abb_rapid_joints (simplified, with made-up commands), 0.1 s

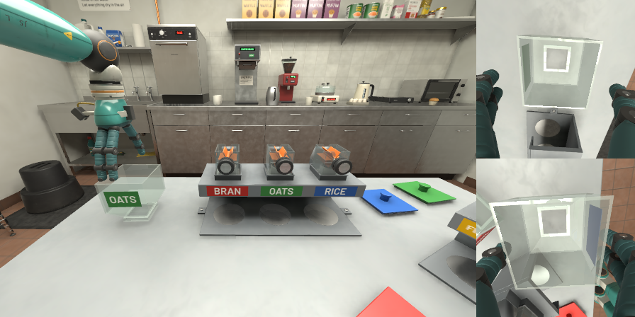R joints 91 103 -118 79 -64 61 -14, 326 -650 164, -1 0 -100, -100 6 1, 105, tips 0 -63 146, 12 59 147, -12 59 147. L joints 90 49 -89 57 -78 77 27, 594 280 170, 0 0 -100, 100 4 0, 126, tips 0 75 146, 12 -74 146, -12 -74 147. Torso joints 487. Base. Head 0 23. Camera 201 0 340, 92 0 -39, 0 -100 0
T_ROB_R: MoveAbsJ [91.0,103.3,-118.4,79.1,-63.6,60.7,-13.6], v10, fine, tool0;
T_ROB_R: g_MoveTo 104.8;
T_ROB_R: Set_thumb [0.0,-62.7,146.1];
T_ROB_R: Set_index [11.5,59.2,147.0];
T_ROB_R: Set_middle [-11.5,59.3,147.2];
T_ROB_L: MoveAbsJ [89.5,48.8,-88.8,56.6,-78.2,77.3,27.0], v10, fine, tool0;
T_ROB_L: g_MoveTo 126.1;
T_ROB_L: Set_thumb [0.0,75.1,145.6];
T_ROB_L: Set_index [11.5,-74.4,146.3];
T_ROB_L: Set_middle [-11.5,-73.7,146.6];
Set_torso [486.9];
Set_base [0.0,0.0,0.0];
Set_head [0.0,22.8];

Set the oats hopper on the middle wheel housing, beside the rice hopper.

T_ROB_R: MoveAbsJ [96.5,110.4,-114.0,88.0,-70.6,68.5,-6.9], v400, fine, tool0;
T_ROB_R: g_MoveTo 89.9;
T_ROB_R: Set_thumb [0.0,-45.2,147.7];
T_ROB_R: Set_index [11.5,45.8,148.1];
T_ROB_R: Set_middle [-11.5,44.8,148.2];
T_ROB_L: Set_thumb [0.0,74.7,145.4];
T_ROB_L: Set_index [11.5,-74.3,146.4];
T_ROB_L: Set_middle [-11.5,-73.7,146.7];
Set_base [0.1,0.0,0.0];
